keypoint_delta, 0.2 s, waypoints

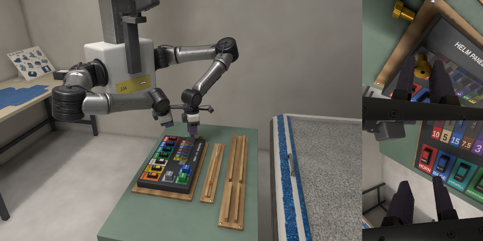R -69 529 1079, 18 81 56, 19 53 -82, 30. L 40 629 1165, 1 100 0, 19 0 -98, 23. Base. Camera 705, -1 44 90, 100 2 0

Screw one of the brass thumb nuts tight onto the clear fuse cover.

R500499501499502498500501498 L500504501480501505520501491 B501500500
